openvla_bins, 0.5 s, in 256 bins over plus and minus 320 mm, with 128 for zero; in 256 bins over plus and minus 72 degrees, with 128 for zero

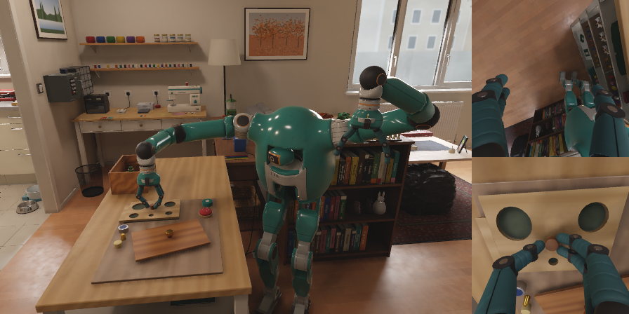R -350 196 1273, 1 95 33, 99 -5 10, 18, tips 0 -17 146, 12 18 147, -12 17 147. L 397 -7 967, 1 94 34, -91 -14 40, 126, tips 0 75 145, 12 -74 147, -12 -74 147. Base. Camera 662, -1 -94 -34

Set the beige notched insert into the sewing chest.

128 128 128 128 128 128 0 128 138 123 128 120 125 128 120 125 128 128 128 128 128 128 255 128 128 128 128 128 128 128 128 128 128 128 128
